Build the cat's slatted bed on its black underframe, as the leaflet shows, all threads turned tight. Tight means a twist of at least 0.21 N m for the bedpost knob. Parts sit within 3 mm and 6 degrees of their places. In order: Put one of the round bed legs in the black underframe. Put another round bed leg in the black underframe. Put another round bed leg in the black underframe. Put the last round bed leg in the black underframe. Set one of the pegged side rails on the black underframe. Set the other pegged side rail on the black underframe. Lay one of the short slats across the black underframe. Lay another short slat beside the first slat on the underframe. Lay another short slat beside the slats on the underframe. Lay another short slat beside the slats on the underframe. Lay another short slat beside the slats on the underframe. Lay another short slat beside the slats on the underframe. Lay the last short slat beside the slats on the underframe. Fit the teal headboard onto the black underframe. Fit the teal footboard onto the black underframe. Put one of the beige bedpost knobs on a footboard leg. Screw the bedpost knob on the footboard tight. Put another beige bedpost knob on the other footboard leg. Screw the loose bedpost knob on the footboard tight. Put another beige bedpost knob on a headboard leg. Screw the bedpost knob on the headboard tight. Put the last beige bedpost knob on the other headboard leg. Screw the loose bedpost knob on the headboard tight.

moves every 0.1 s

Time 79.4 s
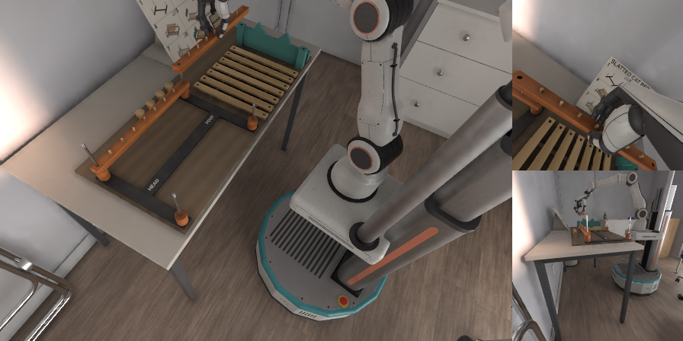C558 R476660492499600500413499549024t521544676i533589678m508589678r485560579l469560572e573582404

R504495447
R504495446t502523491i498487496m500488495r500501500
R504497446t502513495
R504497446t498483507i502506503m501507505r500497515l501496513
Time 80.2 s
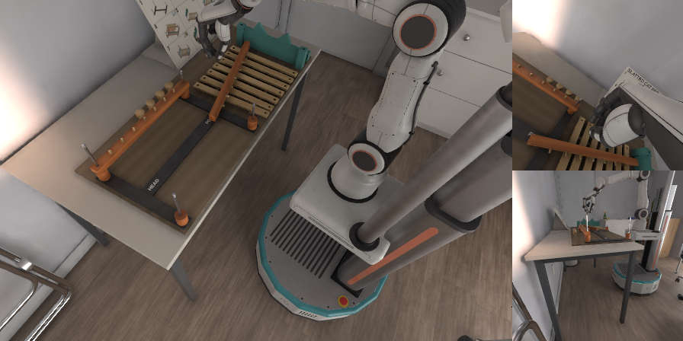C558 R479658461500600500412500548002t521555676i533579678m509577678r486557594l469555585e587574383

Rt500504500i500495500m500495500
R501499500500500500500t500503500i500496500
Rt500502499i500499499m500499499
R502495500t500498500i500503500m500503500
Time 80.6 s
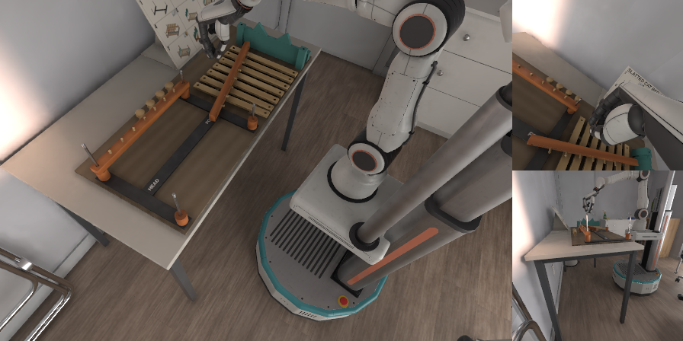C558 R479657461500600500412500548000t521558676i534575677m509574678r486557594l469555585e587574383

R503490503500499500500t500490500i500511500m500511500
R506496509500498500500t500483501i500516501m500517501
R509509514500496500500t500484500i500514500m500515500
R513524521500494500500
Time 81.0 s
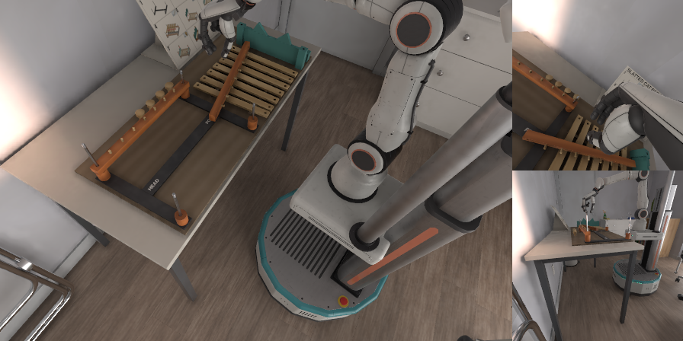C558 R481658466500600500410500544029t521541676i534591678m509591678r486557594l469555585e587574384

R517533527500493500500i500503500
R519539531499492500500t500499500
R519539532499492500500
R519539531500492500500
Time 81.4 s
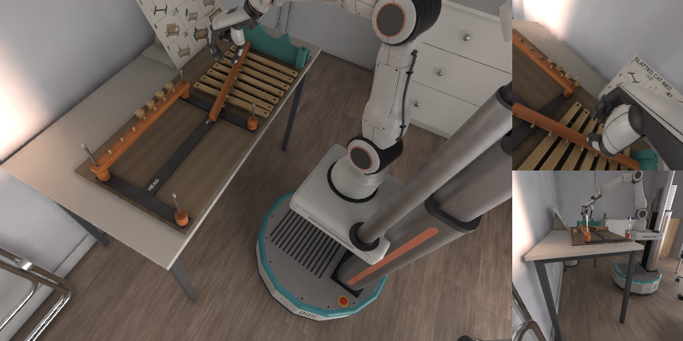C558 R489675479501600498406501533033t521539676i534593678m509593678r486557594l469555585e581577394

R518536529501493500500
R514531521501495500500
R508524511
R504513503501499500500
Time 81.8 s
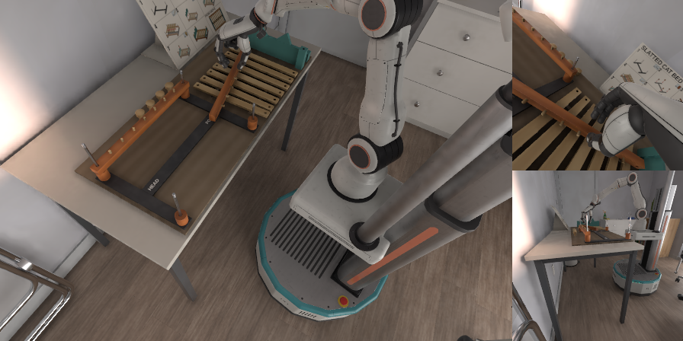C558 R493688487501600498404501527033t521539676i534593678m509593678r486557594l469555585e577581405

R502504500
hold
hold
hold
